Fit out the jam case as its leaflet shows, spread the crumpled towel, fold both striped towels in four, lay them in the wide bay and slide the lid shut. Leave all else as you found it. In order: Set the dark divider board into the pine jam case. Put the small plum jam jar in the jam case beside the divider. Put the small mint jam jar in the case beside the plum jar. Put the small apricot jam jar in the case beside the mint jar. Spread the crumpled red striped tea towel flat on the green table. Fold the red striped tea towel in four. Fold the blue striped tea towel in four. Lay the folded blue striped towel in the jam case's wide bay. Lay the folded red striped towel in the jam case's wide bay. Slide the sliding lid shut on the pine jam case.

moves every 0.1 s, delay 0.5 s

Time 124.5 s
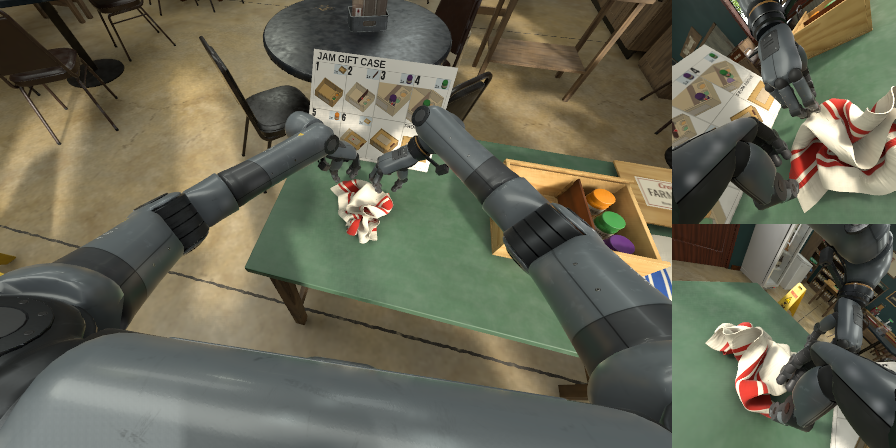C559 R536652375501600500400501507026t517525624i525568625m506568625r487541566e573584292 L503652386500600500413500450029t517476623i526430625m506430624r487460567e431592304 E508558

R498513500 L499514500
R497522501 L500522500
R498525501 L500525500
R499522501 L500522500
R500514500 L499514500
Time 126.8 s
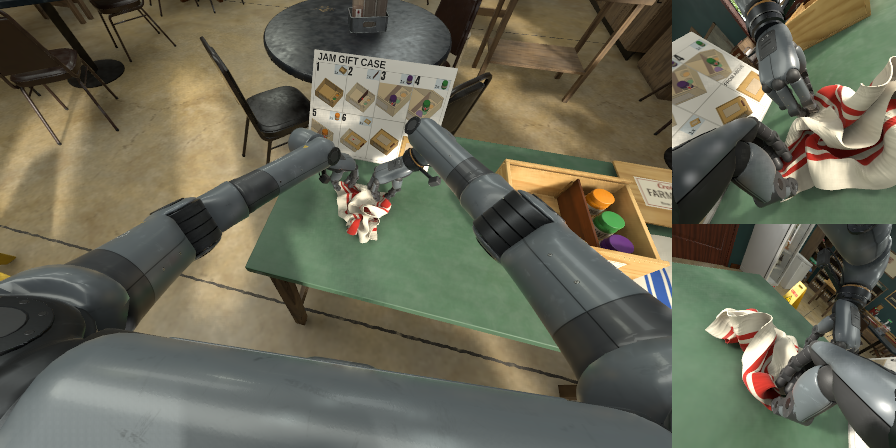C559 R534662377500600500400500507012t517533624i525562625m506561625r487541566e562582297 L503663387500600500413500450020t516473624i525436625m506437624r487460567e436594304 E508558

Ri500499500m500498499 Lt500494500i500505500m500505500
Rt502514495i499493498m500493497r500500499 L499506501t500494500i499505500m500505500
R502505499t504527489i499487496m500487493r500500497 Lt500493500i499506500m500506500
Rt506537481i498481493m500481489 Lt500497499i499506499m500506499
R502505500t505535482r500500497 Lt501491498i500504499m500504499
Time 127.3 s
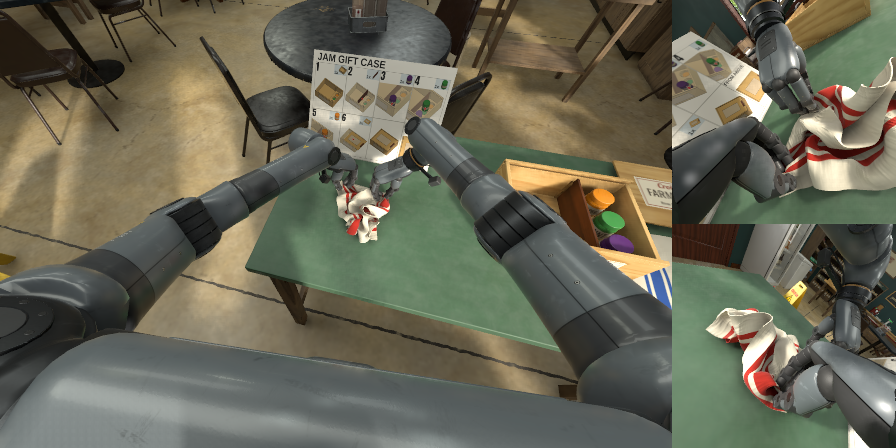C559 R535662377500600500400500507004t516538625i525563625m506554625r487541566e562582297 L503663387500600500413500450009t516468624i525442625m506444625r487460567e436594304 E508558

R502506500r500500497 L498506500t502477492i499510496m500510495r500500498
Rm500482490 Lt504465485i499516493m500515491r500500497
Ri499486495r500500497 Lt506460481i498519491m500517489
Rr500500497 Lr500500497
Lt506462481r500500497
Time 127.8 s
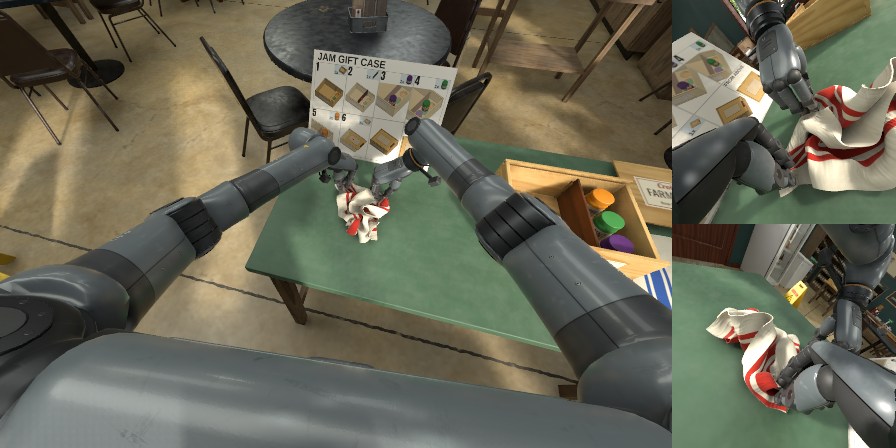C559 R535662376500600501400500507000t516542624i525560624m506554625r487541564e563583296 L504662387500600500413500451000t516465625i524448625m506449626r487460567e436594304 E508558

Ri499486494r500501497
Lr500500497
R502502498 L499502499499501501500
R502494494498500500500r500501499 L499493494499502501500r500500497
R503483489 L499483488498504500500r500499497
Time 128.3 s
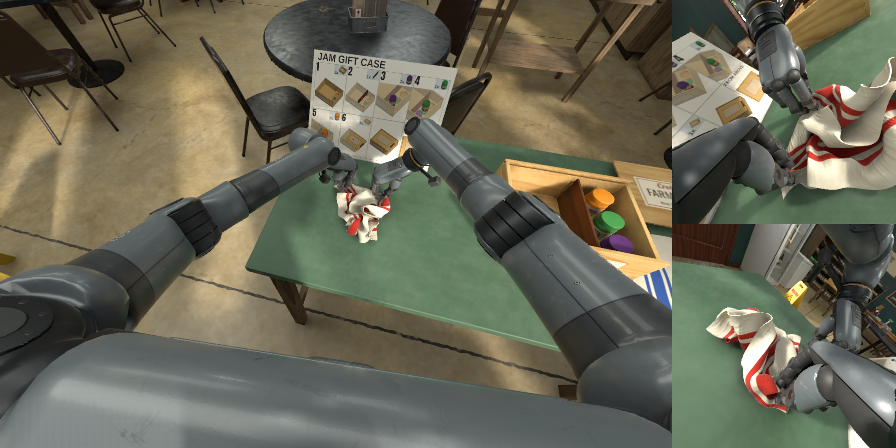C559 R535662377500600501400500507000t515542624i524558624m506553625r487541560e562582297 L503662387500600500413500451000t516463625i524449625m506449625r487460564e436594304 E508558

R502468482498501501500 L500468480497506500500
R501457474497501501500 L499457474497508500500
R501452472496501501500 L499452471496508500500r500499499
R501452473495501501500 L499452471495509501500r500498499
R501454473495501501500 L500453470495509501500
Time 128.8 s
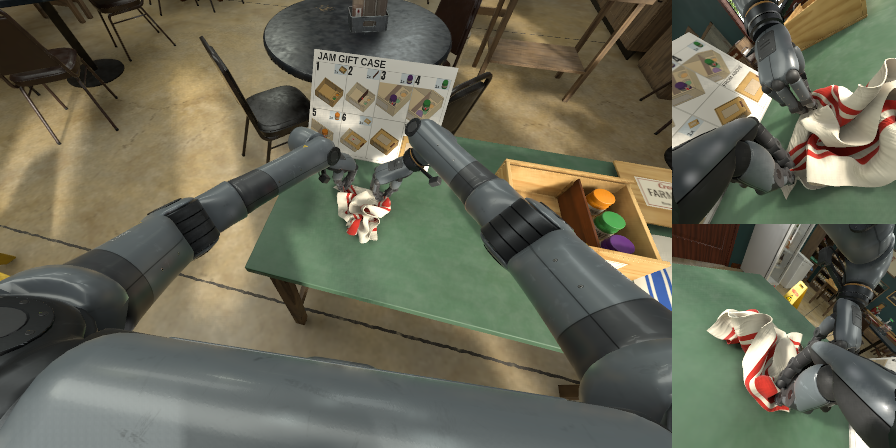C559 R535661375500600499400500507000t515542624i524557623m506553625r487542557e567585294 L503661385499600499412499452000t516462624i524448625m506450625r487460559e434594303 E508558

R501454472495501501500e527493485 L500453469495509500500
R501456468495501501500 L500455465495510500500
R502458464494501501500 L500457462494510500500
R502462461494501501500 L500461458493509499500
R501464460494501501500 L499464457493509498500
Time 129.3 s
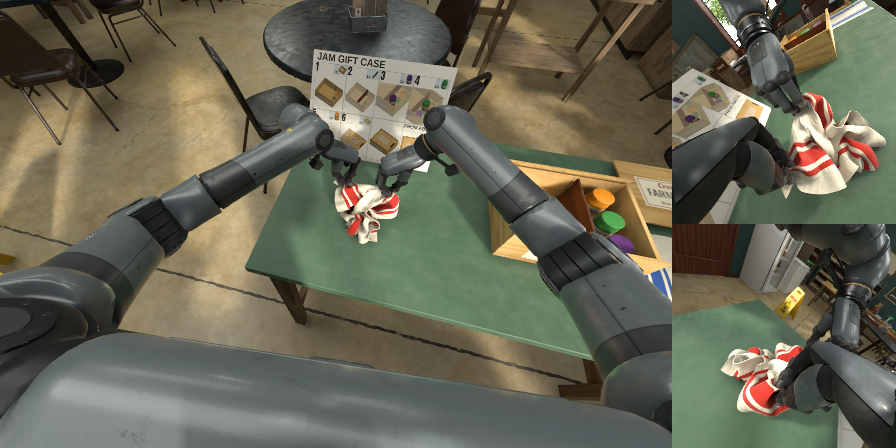C559 R535639363499600494400500509000t515542624i524557623m506554625r486542556e587589283 L503640372498600494407496464000t516462624i524448625m506450625r487458557e422591302 E508558

R501466459493501501500 L499466456493509499500
R501466458493500501500 L500466455493509499500
R501466458493500501500 L500466454493509499500e491492499
R501466458493501500500 L500466454493510498500
R502467458493501500500 L500466455493510498500
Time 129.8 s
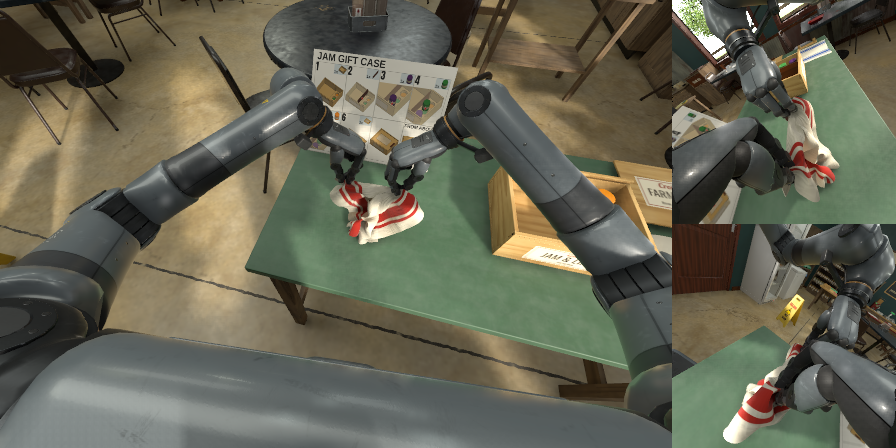C559 R536617345498599486401499511000t515543624i524556623m506554625r486542556e600586274 L503617353497599486402495481000t516462624i524448625m506450625r486457556e414586301 E508558

R501467459493501501500 L500467455492509499500
R501470462493501501500 L500470459493508499500
R501474468494501500500 L500474465494507499500
R501481477496500500500 L500481475496505499500
R500488486497500501500 L500488484497504500500
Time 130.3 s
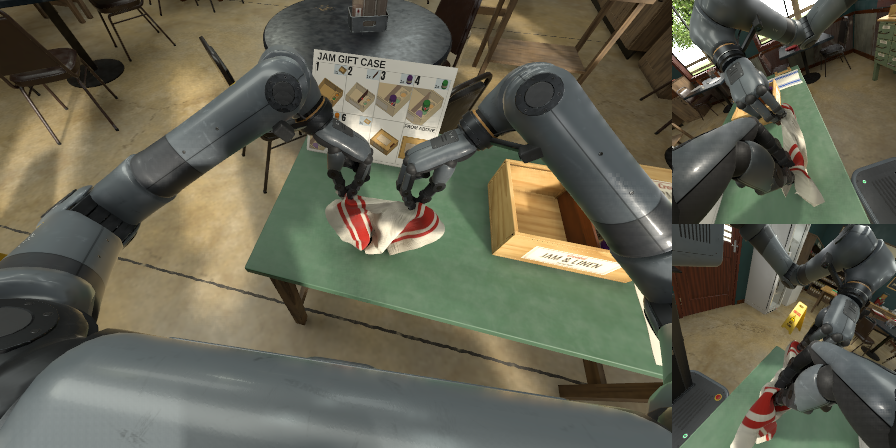C559 R536599322497597476401500513000t515543624i524556623m506554625r486542556e609582264 L503599328497597476400496499000t516462624i524448625m506450625r486457556e408583300 E508558

R500494494 L500494493498502500500
R500498499 L500498498
hold
hold
hold
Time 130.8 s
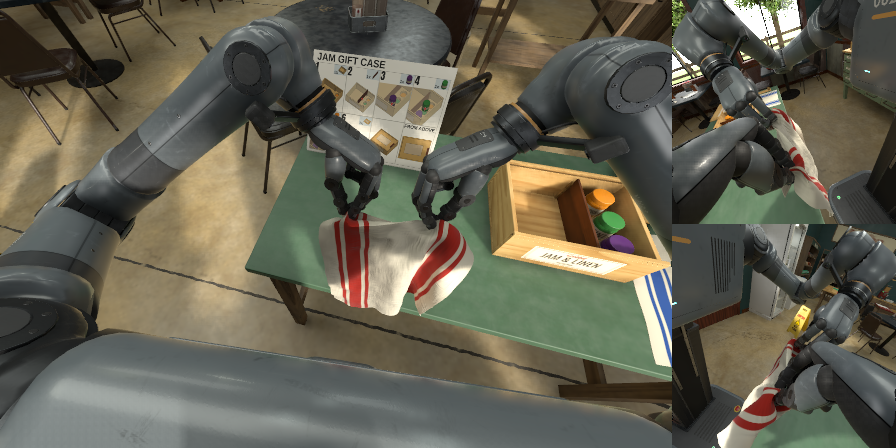C559 R537584303496594467401501514000t515543624i524556623m506554625r486542556e615578257 L503585309495594467401499512000t516462624i524449625m506450625r486457556e408582301 E508558

hold
R503500499 L498500500
R505500499 L496500501
R506500499 L494500501
R506500499 L493500501
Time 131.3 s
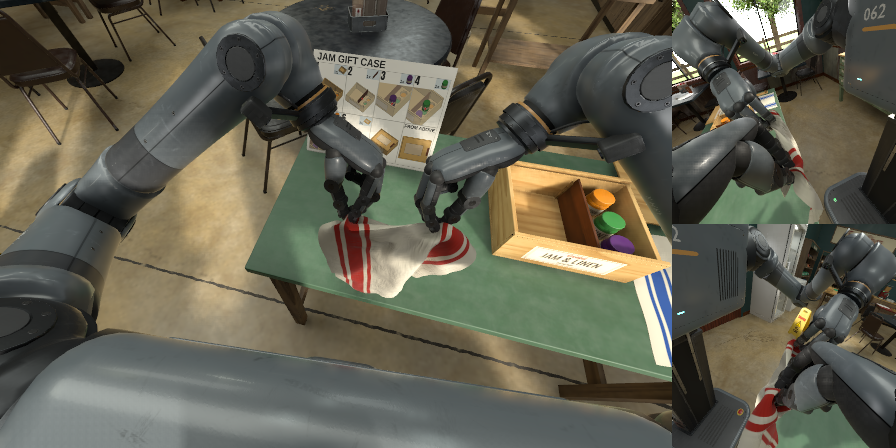C559 R537583301495594466401500514000t515543624i524556623m506554625r486542556e615578256 L503583306494594466401499514000t516462624i524449625m506450625r486457556e409581301 E508558

R506500499 L493500501
R499500500 L500500500
Lt506464482
hold
R501500500
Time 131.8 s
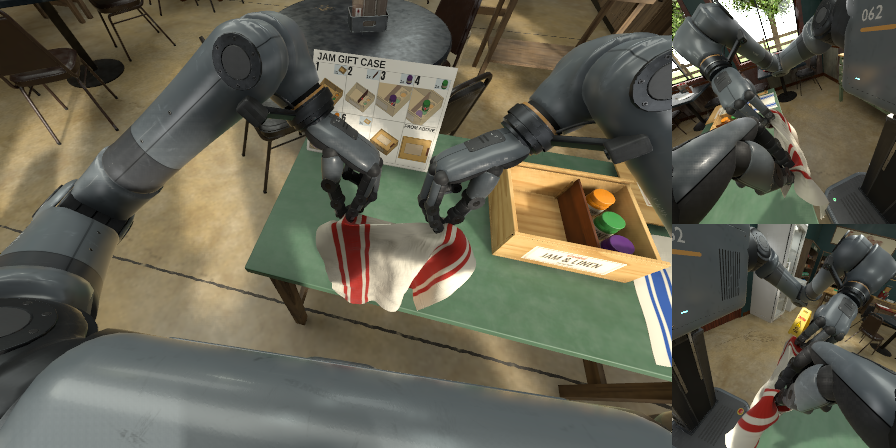C559 R538583301495594466401500514000t515543624i524557623m506554625r486542556e616578255 L501583307495594466401499514000t516462624i524448625m506450625r486457556e408581301 E508558

hold
hold
hold
L500500500
hold
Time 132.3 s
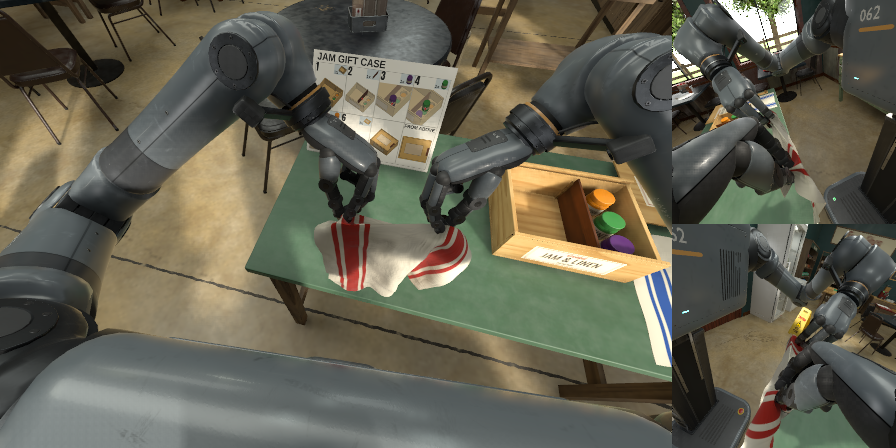C559 R539583301495594466401500514000t516545623i524557623m506553625r486542556e616578255 L501583307495594466401499514000t516462624i524448625m506450625r486457556e407581300 E508558

hold
hold
hold
hold
hold
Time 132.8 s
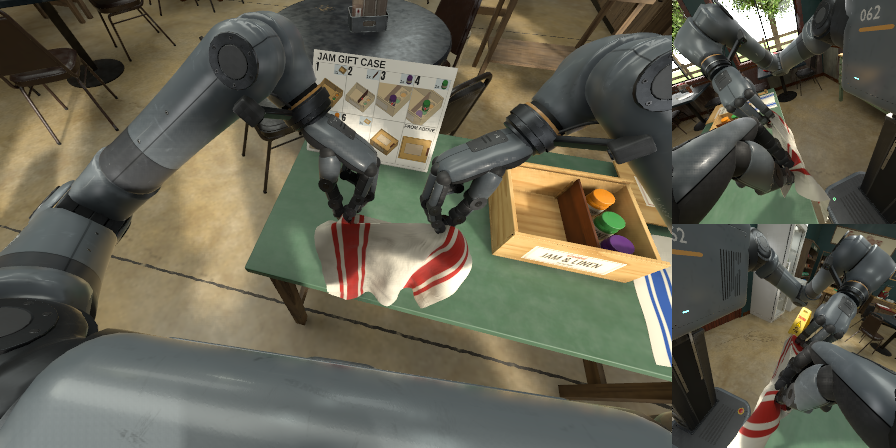C559 R539583301495594466401500514000t516545623i524557623m506553625r486542556e616578255 L501583307494594466401499514000t516461624i524448625m506450625r486457556e407581300 E508558

hold
hold
hold
hold
hold
